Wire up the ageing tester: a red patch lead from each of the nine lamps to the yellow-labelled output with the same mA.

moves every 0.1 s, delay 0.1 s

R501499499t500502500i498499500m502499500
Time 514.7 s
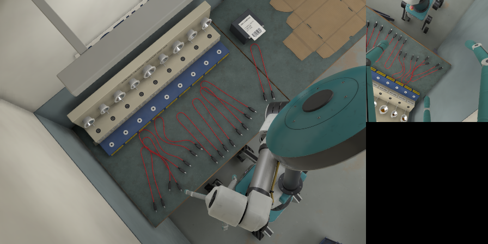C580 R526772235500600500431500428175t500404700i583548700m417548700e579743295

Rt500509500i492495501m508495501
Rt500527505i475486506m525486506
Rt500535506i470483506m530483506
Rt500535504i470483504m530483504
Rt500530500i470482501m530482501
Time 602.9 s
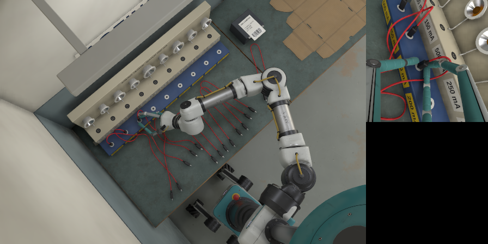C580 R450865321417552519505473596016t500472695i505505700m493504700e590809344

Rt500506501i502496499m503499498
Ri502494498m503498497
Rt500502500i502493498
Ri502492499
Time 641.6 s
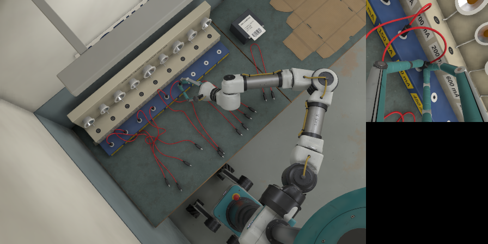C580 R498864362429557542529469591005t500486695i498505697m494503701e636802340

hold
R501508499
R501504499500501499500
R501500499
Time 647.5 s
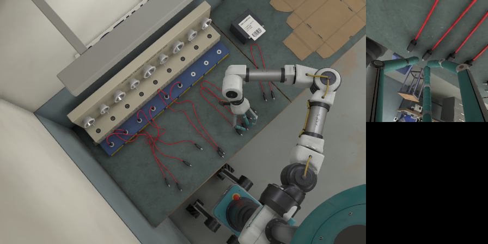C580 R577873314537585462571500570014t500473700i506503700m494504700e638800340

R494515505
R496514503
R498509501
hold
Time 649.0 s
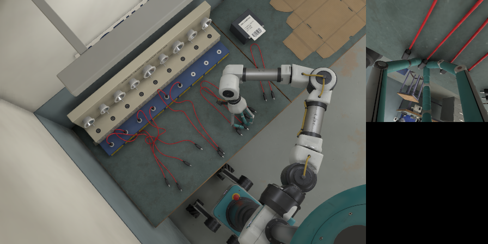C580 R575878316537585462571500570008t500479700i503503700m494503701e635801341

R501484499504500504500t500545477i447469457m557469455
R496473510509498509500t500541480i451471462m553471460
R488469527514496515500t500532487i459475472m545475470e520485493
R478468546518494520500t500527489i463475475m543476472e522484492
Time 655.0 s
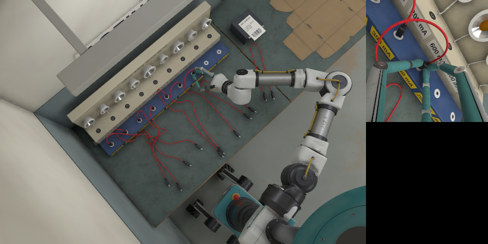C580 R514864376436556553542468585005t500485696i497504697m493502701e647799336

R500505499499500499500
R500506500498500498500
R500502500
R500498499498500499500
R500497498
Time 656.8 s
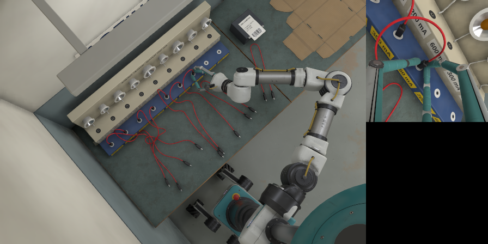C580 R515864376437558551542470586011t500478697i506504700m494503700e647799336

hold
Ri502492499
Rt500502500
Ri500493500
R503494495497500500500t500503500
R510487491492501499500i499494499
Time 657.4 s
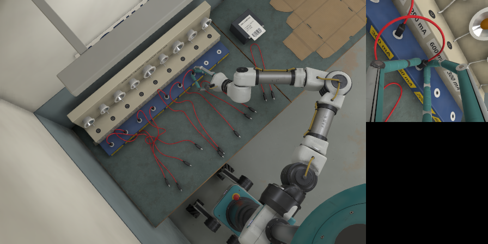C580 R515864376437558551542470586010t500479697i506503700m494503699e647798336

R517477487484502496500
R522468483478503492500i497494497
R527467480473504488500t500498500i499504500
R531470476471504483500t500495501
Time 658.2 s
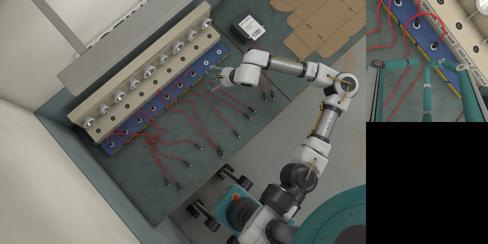C580 R534854361461590520546500589013t500475699i506503700m494503700e649794335

R552515459483505467500e480495509
R553517459482505467500e481496508
R553519460482505467500
R553520460482505467500
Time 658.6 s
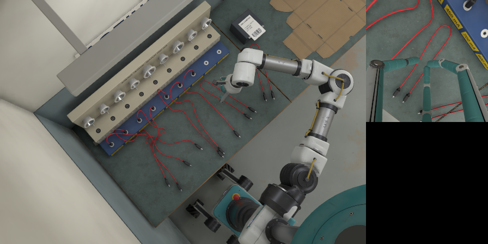C580 R553860346496600501550501586014t500474699i506503700m494503700e643793337

R551523461482504468500
R549526463482504470500
R543527468484504474500
R535525474487503479500
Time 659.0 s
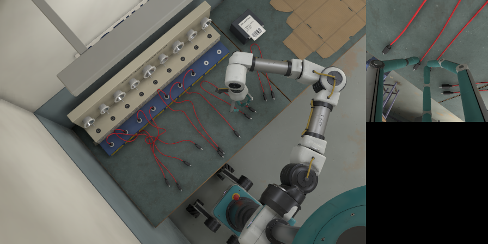C580 R571867332529593480555501584014t500474699i506503700m494503700e638796340

R524519481491502485500
R513511489
hold
hold
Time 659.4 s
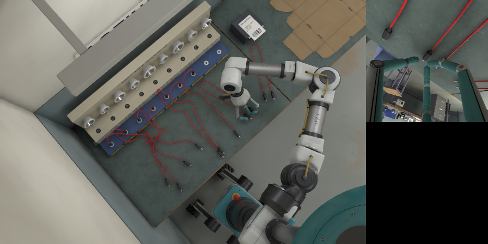C580 R580873326543585470557500582014t500474699i506503700m494503700e636798340

hold
hold
R500498499
hold
R500498500
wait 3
R497505502500499500500
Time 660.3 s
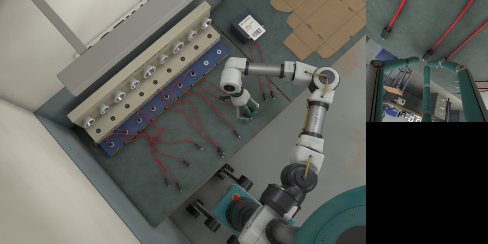C580 R580873326543585470557500582014t500474699i506503700m494503700e636798340

R495511504
R494515504501499500500e491501503
R496514503501499500500
R498509500
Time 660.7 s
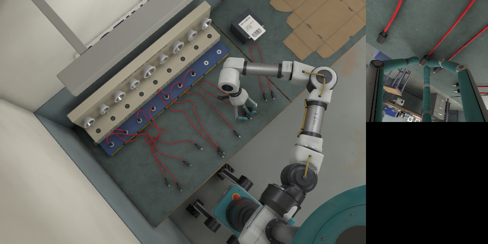C580 R579877328544585470556500583014t500474699i506503700m494503700e634799341

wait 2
Ri502500501
Ri503499502
Ri505499503
Rt500504501i498498501m505498500
Rt500504500
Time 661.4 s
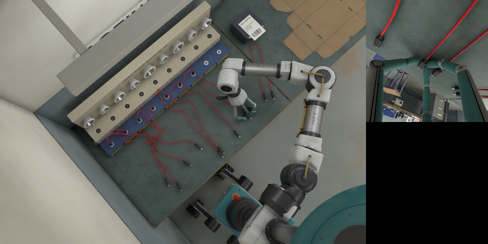C580 R578878328544585471556500583012t500475699i504503699m493503700e633799341

Rt500505500
Rt500506500
Rt500501500
Rt500516494i480487489m525487487
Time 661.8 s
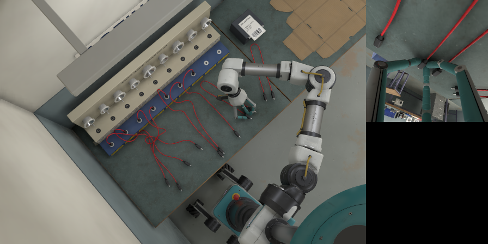C580 R578878328544585471556500583009t500479700i503503700m493502701e633799341

R502495499501500502500t500533486i460476474m544476472
R502484499503500505500t500544477i447469457m557469455
R497474506507500511500t500536484i454473467m549473465
R489469518511500517500t500528489i462476475m543477472
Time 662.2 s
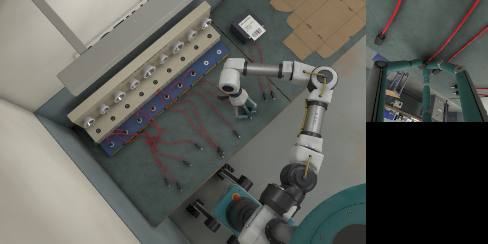C580 R578875329540588473556500583004t500484696i500503698m495502700e637798340

R481468531515500523500
R474468542517500527500
R472468547519499529500
R470470549520499530500
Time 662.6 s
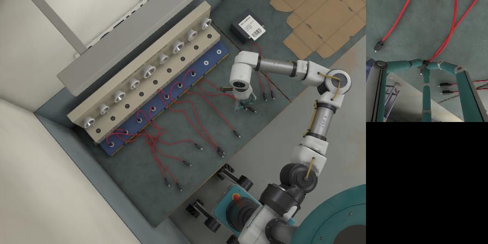C580 R569866342514599491556500583004t500483697i501503699m495502700e647795336

R470473550520499531500
R470476550520499532500
R470480551520499532500
R470484550520499532500t500532487i458473470m548474467
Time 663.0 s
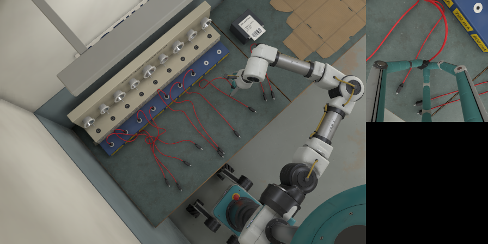C580 R557858361479597513555500584004t500483697i501503699m495502700e658796329

R469488550520500532500t500536483i454470464m552471461
R468491550520500532500t500540481i450468459m556469456
R466498547520500531500
R462507542519500530500
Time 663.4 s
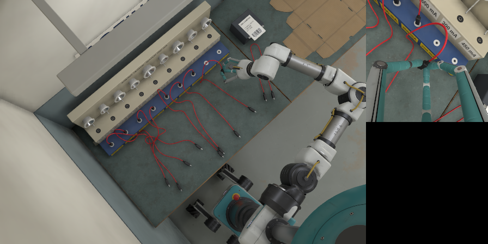C580 R545854379448579534554500584004t500484697i500503698m494502700e666797324

R462513532517500527500
R467516523513500522500
R476513512509499515500
R486507505
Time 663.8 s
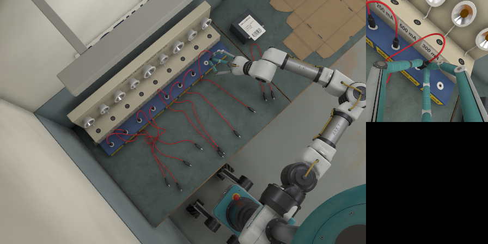C580 R533857390430556545554500584004t500484696i499503698m494502700e664798325

R494503500503500504500t500533486i457472468m550473464
Rt500527490i464476476m544477472
hold
hold
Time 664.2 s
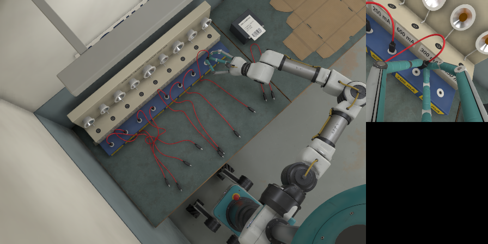C580 R531858391428553546554500584005t500483697i500503698m494502701e664798325

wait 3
R499499497
hold
hold
R499499497
hold
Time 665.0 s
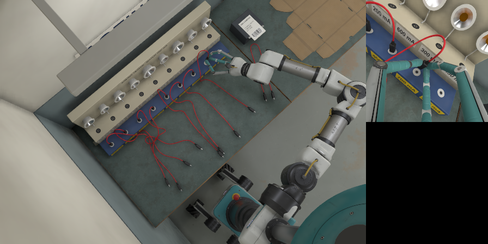C580 R531858391429553546554500584005t500483697i500503698m494502701e664798325

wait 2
R500499497501500499500
R500500497503500498500
R499500497504500497500
R499501497504500497500
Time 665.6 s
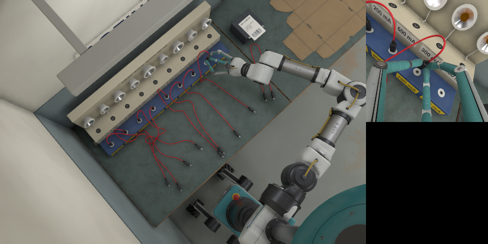C580 R531859390429553547554498584005t500483697i500503698m494502701e663798326

R499500497504500497500
R499500497505500496500
R499500497505500496500
R499501497505500496500
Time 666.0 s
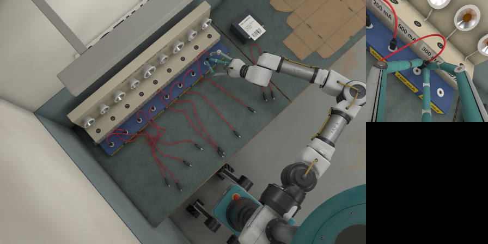C580 R531859390431553549554491584005t500483697i500503698m494502701e663798326

R499501497505500497500
R499501497505500497500
R499501497505500497500
R500501498505500496500
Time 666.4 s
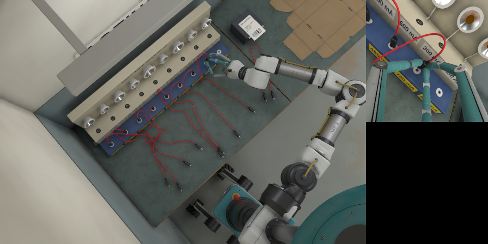C580 R531860390433553552553485583005t500483697i500503698m494502701e662798327

R500501497505500496500
R500501497504500497500
R499502497503500498500
R499503498
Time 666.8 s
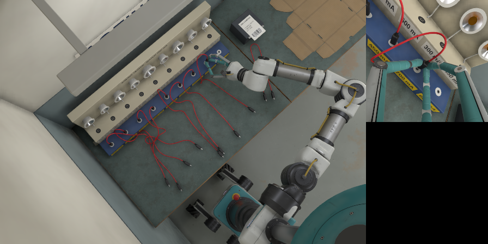C580 R531861390435553555552479583005t500483697i500503698m494502701e661798327

R500504499
R500505498
R500505498501500499500
R500506498
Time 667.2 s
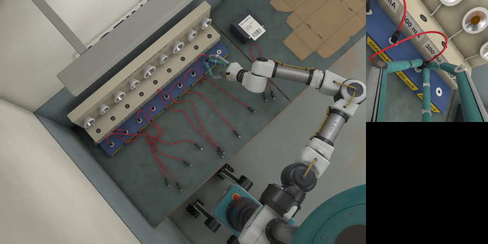C580 R531862390436553555552478582004t500483697i500503698m494502701e661799328

R500508498501500499500t500530488i461474473m546475469
R501509498501500499500t500534485i456472468m550472464
Rt500538482i452469462m554470458
Rt500540481i450468460m556468456
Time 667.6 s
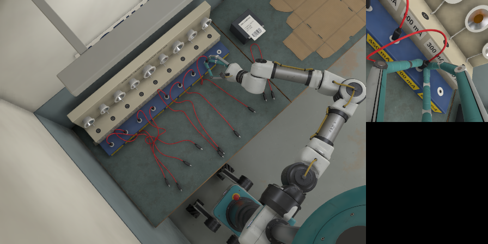C580 R531864390436552556552476582004t500484696i500504698m495502700e660799328

hold
hold
hold
R500505500499501498500
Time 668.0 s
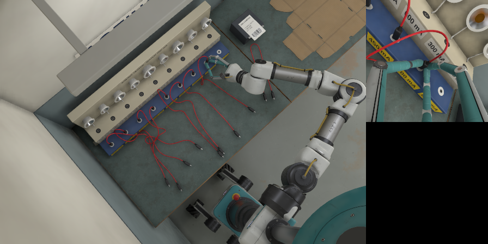C580 R531864390436552556552475582004t500485696i500504698m495503701e660799328

R499505501497501497500
R499507501497500496500t500538482
R500508501
R501510500
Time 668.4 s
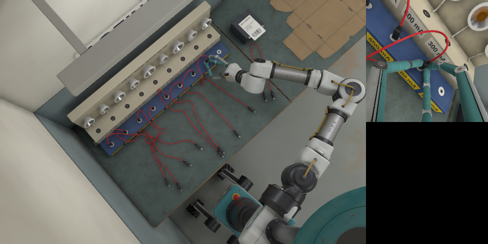C580 R530865390437555555552476582004t500485696i500504698m495502701e659799329

R501512500
hold
Rt500538482
R501507500
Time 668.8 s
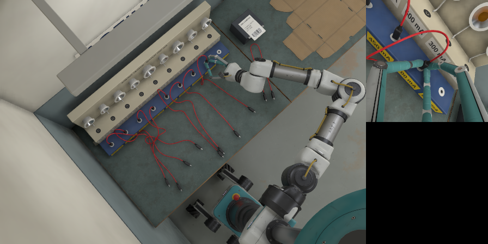C580 R530865390437555555551476582004t500485696i500505698m495503700e658799329

R501503499499501499500
R501499499499501500500
R500497498
R500497498
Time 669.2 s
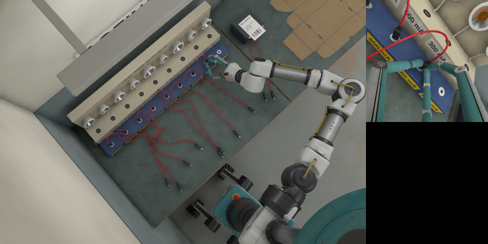C580 R530865390437555555552476582004t500485696i499504698m494503701e659799329

R500497498m557468455
hold
hold
hold
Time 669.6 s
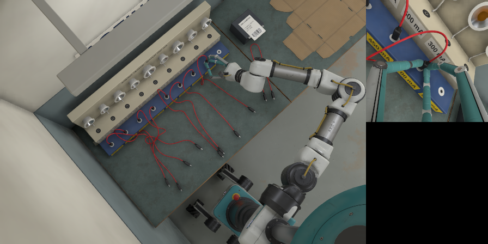C580 R530865390438555555552477582004t500485696i499504698m494502701e659799329

hold
R500497498
R500496498
Rt500539482
hold
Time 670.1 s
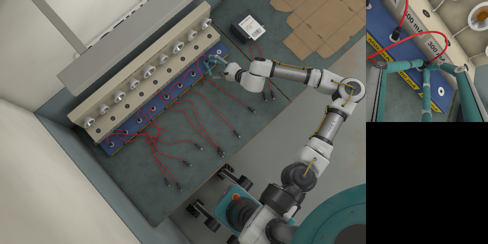C580 R530865390438556555552477582004t500485696i499504698m494502701e659799329

hold
R500497498t500492501i507499502m501501499
Rt500488501
Rt500486500
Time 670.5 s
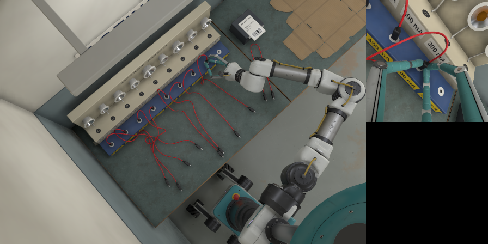C580 R530864391438555555552477582008t500481696i501504699m493502701e659799329

Rt500493500
Rt500503500i502498499
Rt500508500i502497499
Ri503495499
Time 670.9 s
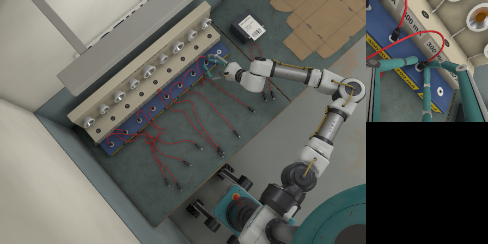C580 R530864390438555555552477582014t500474696i506504699m494504700e659799329

Rt500503500i502495499m501499499
Ri501494500
Ri500494500
Ri499494500
Ri498495500
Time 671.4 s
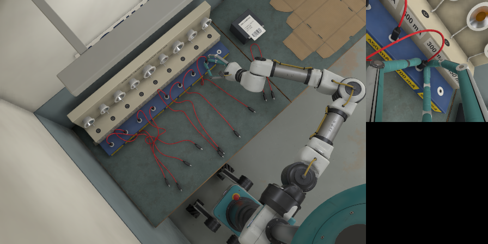C580 R531864391438555555552477582010t500479696i506503700m494503700e659799329

hold
Ri498496499
R504494495497500500500
R512486490492501498500i498497497
R520476485485502495500m501500500
R525467480478503491500i498497496
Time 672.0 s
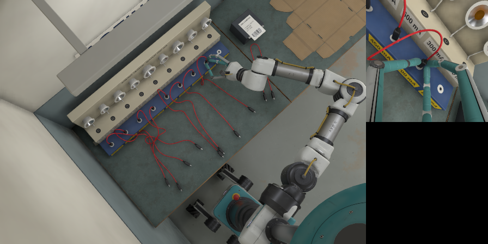C580 R534861388439560552553482583009t500479696i505500698m494503700e662798327

R529467477474504487500t500498501i500501500
R533472473472507484500t500497502i501503502m501500500
R539482470474510481500t500496502
R543493470476514478500t500497502
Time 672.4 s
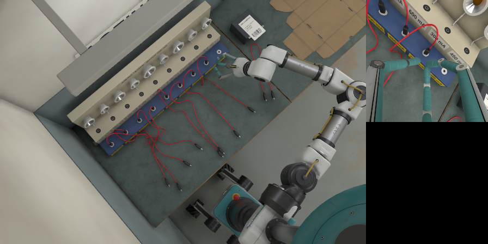C580 R545854379454582535557498582012t500476698i506502699m494504700e663797326

R546503472478517476500
R548509474479519476500
R549511475478519476500
R550512476477519477500
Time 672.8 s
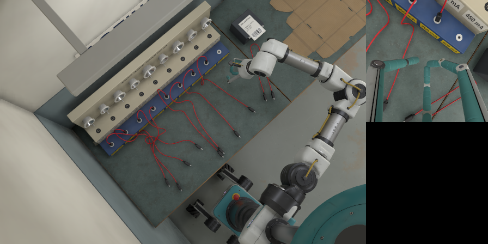C580 R562857369481597518572501569014t500474700i506503699m494504700e660796328

R550513477476519478500
R550514477475519480500
R551515477474519482500
R552516478473519483500
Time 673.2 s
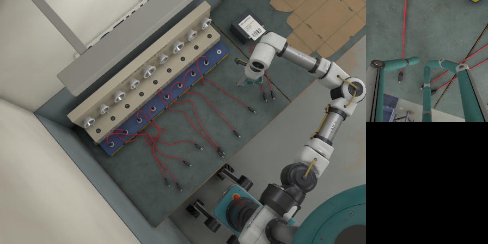C580 R580862360505599491585501552014t500474700i506503699m494504700e658797330

R552519479473519485500
R549523480474518487500
R543524482477516490500
R535522485482512492500
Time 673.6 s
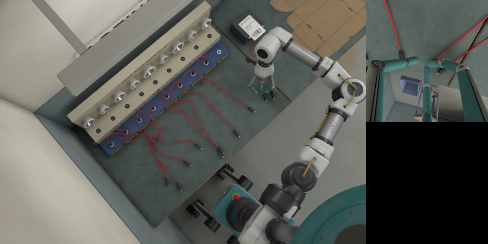C580 R597869351514590460594501533014t500474700i506503699m494504700e660798328

R525515489487508495500
hold
hold
R501500498
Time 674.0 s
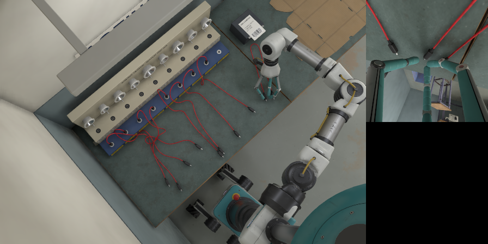C580 R603872348514585448597500526014t500474700i506503699m494504700e661799327

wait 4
R500499499
hold
hold
R499504503500499500500
R499508506500498500500
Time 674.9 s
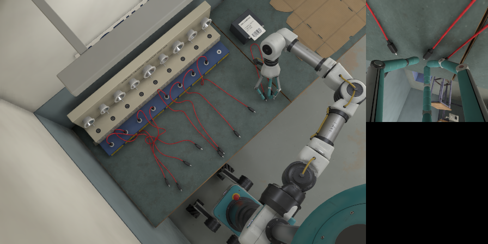C580 R603873348514585449597500526014t500474700i506503699m494504700e660799328

R499512507
R499512506501498500500
R499511503
R499509502
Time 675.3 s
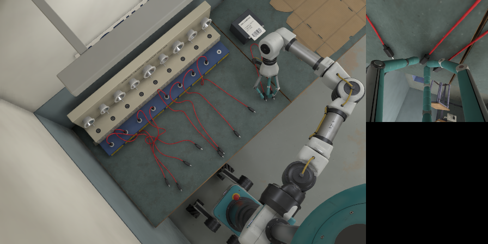C580 R603877351515585449596500528014t500474700i506503699m494504700e658800329

hold
R500502499500500500500
Rt500499500i503501502
Ri504502502
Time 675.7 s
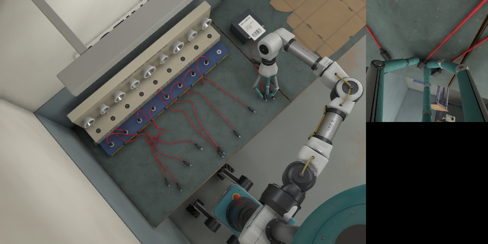C580 R602878351515585449596500529013t500474699i504503699m493504700e658800330

Rt500498500i506502503
Ri508503504
Rt500505500i498498501m505498499
Rt500505500
Rt500505500
Rt500505500
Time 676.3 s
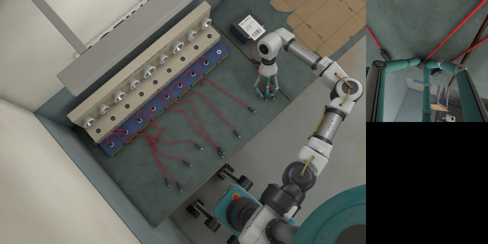C580 R602878351515585449596500529010t500477700i503502699m493503701e658800330

R501501498
Rt500506500
R501496498502500500500t500517494i481488490m523488489
R501487497506500501500t500534486i461477475m543476473
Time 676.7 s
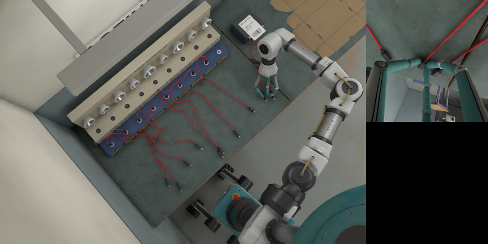C580 R602878351515585449596500529007t500481700i503502699m494502700e658800330

R495477501511498504500t500545477i447469458m556469456
R485471509517495506500t500536483i454472466m548473465
R475470517522491508500t500528488i462476474m542476473
R467471525526488510500
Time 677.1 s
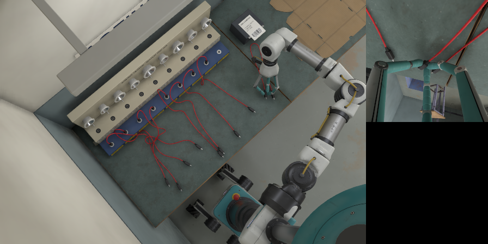C580 R599872355512593464594500533004t500484697i501503699m495502700e661798327

R464471528528486512500
R463472530528486514500
R463474530528486516500
R463477531528486517500
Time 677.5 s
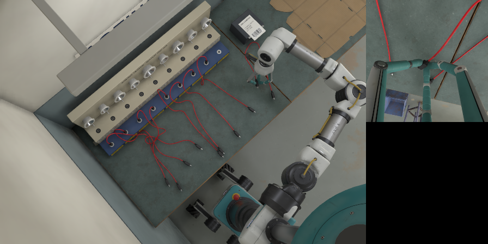C580 R586864367502600497588500547004t500483697i501503699m494502700e663796326

R463480531527485518500
R463483532527485519500
R464486532526485520500
R465488532525486522500t500531487i460474472m545475470
